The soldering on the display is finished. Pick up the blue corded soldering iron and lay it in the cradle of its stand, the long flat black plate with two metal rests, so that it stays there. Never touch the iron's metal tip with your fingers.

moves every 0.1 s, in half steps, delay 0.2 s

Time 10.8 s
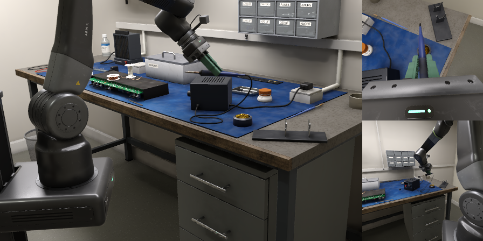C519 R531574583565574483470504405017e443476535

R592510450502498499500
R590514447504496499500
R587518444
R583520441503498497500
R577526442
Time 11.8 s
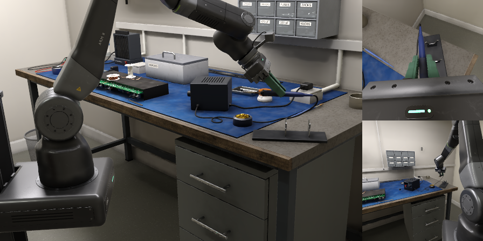C519 R573586554567573489476508403017e468485527

R511530472498496500500
R502524482
R498514489
R499506496500500502500
hold
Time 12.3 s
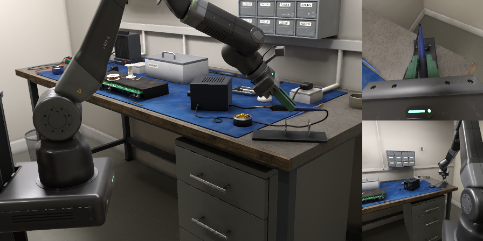C519 R577594547567573490478507403017e473488525

R498498500
hold
hold
R496496499
hold
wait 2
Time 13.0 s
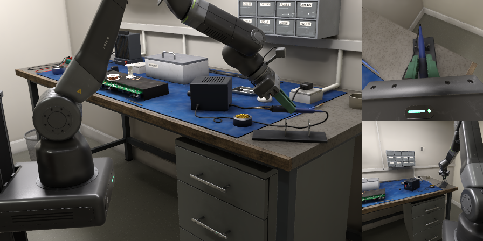C519 R576594547567574490478507403017e473488525

R506508499
R515516497
R519524496
R517526498
R513526499
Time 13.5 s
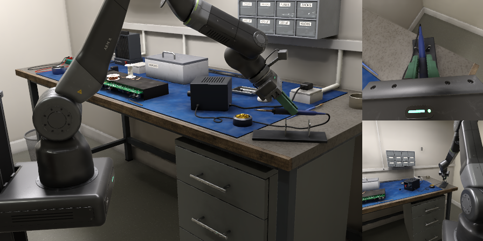C519 R579597547566574490478507403017e477490525

R508526500
R504522499
R500518500
R498512500
R498508500
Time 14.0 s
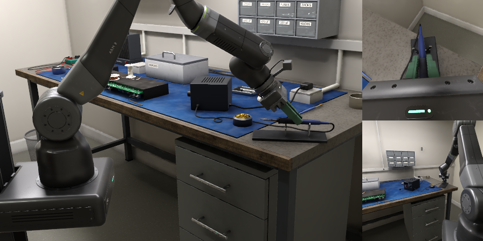C519 R582604547567574490478507403017e482494526

hold
hold
R498500500500500500527
hold
hold
hold
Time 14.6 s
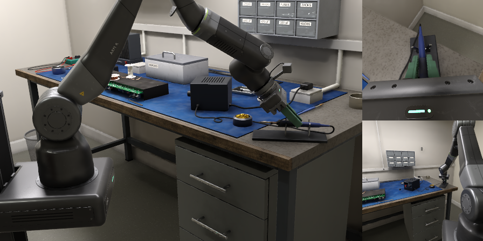C519 R582605547567574490478507403029e482494527

R498496500
R494480499
R489462502500500498512
R479444503
R468438505500500500511
